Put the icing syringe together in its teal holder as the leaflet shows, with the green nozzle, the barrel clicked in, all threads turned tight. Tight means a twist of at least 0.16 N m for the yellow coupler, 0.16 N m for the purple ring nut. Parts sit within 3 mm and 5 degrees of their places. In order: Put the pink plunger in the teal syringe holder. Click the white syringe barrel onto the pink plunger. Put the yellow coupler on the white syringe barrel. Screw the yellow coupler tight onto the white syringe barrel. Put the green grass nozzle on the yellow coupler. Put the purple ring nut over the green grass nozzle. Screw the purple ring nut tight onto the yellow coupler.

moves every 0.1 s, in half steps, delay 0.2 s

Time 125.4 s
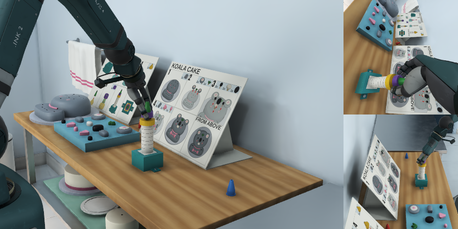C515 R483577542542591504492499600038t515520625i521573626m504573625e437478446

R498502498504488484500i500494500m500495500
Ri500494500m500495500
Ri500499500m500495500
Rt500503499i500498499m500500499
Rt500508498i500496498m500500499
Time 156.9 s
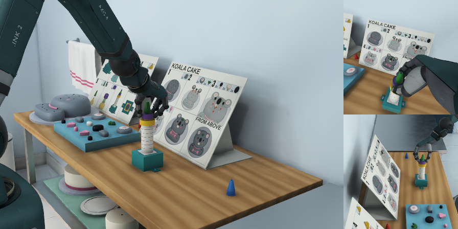C515 R484577542477586545589500546030t513523624i521567626m504569626e439477443

hold
Rt501500500i500503500m500503500
R500500500496496498500
R498498504480476484500
R498498510463452473500
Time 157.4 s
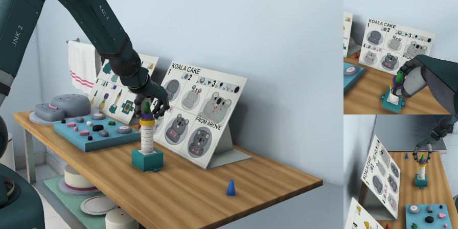C515 R484577542477587544589500546038t514520624i521573626m504573626e440477443

R496498510457440465500t501500500
R494498508463436463500
R494496506471434461500
R492498504475432458500
R490500504481432454500
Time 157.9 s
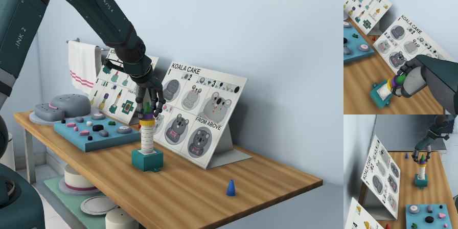C515 R484578542493600506557499582038t515520624i521573626m504573626e440479446

R490502502487438456500t500505500i500495500m500494500
R492500500493462472500
R496500500t500499500i500494500m500494500
Rt500498500i500494500m500494500
Ri500494500m500494500
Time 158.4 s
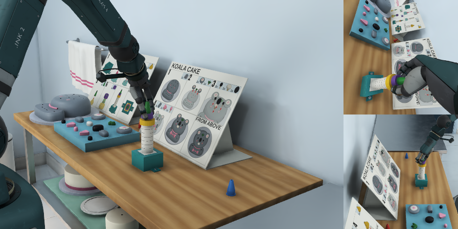C515 R484578542526597497511500599031t515522625i521569626m504568626e439479447

Ri500500499m500497500
Rt501512498i499493498m500497498
Rt502524494i499486495m501494496
R500500500500502502500t503531490i499481493m501490495
R504502500502516512500
R506504500504530522500i499481493m500489496
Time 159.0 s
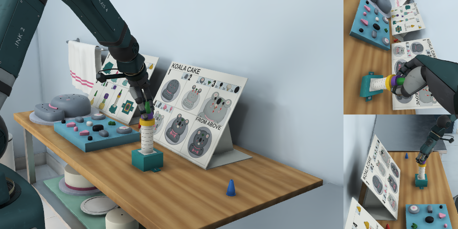C515 R484578542526597497511500599028t515522624i521565625m504564625e439479447

R506502500507536526500t503529491
R508502498509538526500t505529491
R508504496511540526500
R508504496511540526500t508530490i499482494
R508504494512540524500
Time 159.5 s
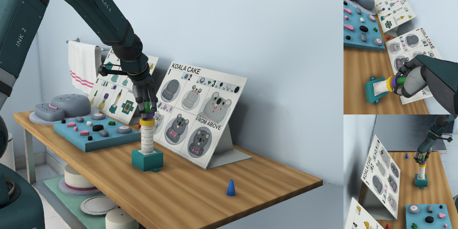C515 R484578543507600498536500593026t511523624i522563625m503564625e440479448

R508504494514538524500t511530491
R506504492516540522500
R506504492518536522500
R504506494512524514500t513530491
hold
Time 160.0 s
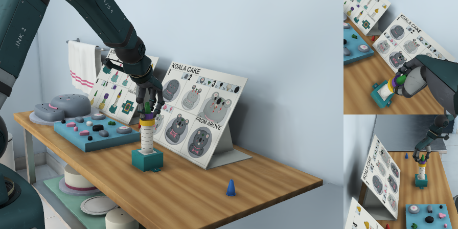C515 R484578542487598512566500575026t509524624i523563625m504565625e440479446

Rt514530490i497482493
R502506496
Rt512523494i498486495m500491498
R502506496498500500500t504508499i499495498m500497499
R502506498496496498500t500499500i501501500m500501500
R500504500488478488500t500497500i500503500m500503500
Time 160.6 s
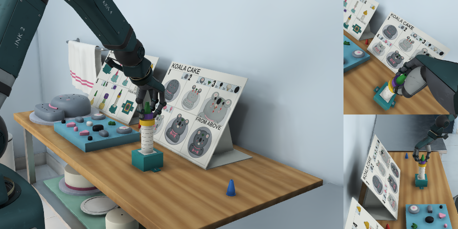C515 R484578542483597519573499568026t510523624i523563626m504565625e440478446

R498502502477458474500t500495500i500504500m500505501
R496500502477446466500t503495500i499509499m500508500
R494496502479442464500t504499500i498508499m500505500
R492496502483442462500t504501500i498504500
R492498502487446462500t503507500i499496500m500496500
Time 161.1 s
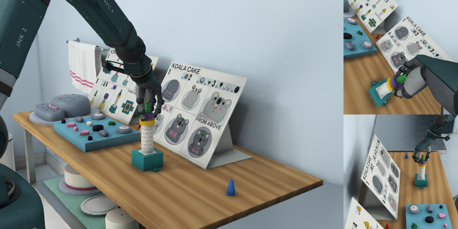C515 R484578542497600503551499586037t510518624i523569625m504571625e440479447

R496500500494466476500i500496500
Ri500496500m500496500
Rt501499500i500496500m500496500
R500500502500500500500m500496500
Ri500501500m500496500
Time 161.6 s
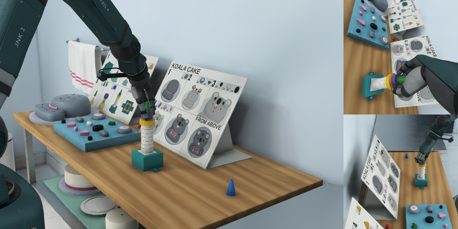C515 R484578542522597496516500599032t514523624i521570625m504570625e439479447

Rm500496500
Rm500496500
Rt500505500i500496500m501499500
Rt501513498i499491499m501498499
R500500498500502502500t501514497i499491498m500497498
R502502500502514510500t501514497i500492498m500495498
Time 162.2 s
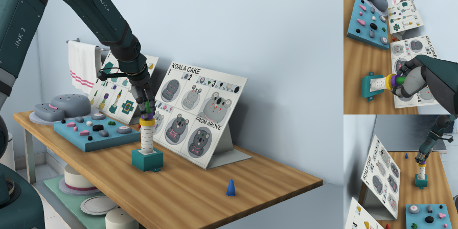C515 R484578542522597496516500599031t515521624i521570625m504564625e439479447

R504504500504526518500t502516496i500490497m500494498
R506502498506532522500t503519495i500488496m500493497
R506502498508534522500t505522494i499487496
R506502498508534522500t506524493i499485495m501492497
R506502496510534522500t509527492i498484495m501491497
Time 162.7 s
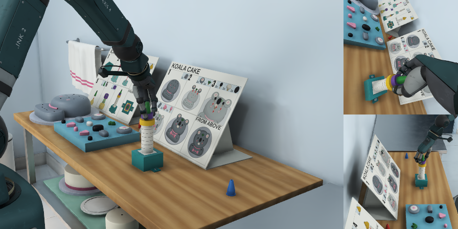C515 R484578542510599497531500595027t512524624i522566625m504565625e440479448

R506502496512534522500
R506502496512534520500t513527492
R506504494514534520500
R506504494514532518500t516527491i498484494
R508504494508520512500
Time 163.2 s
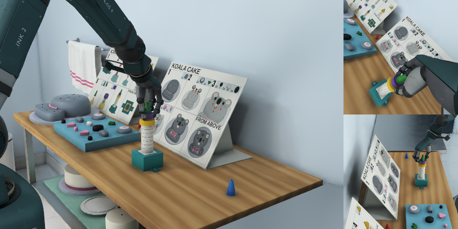C515 R484578542493600505557500582025t507525623i522565625m504565625e440479447

R506504494
Rt514528491
hold
Rt511521494i498488496m500492497
Rt503507499i499496499m500497499
R504498496t499499500i500501500m500501500
R504480496t499497500i501503500m500503500
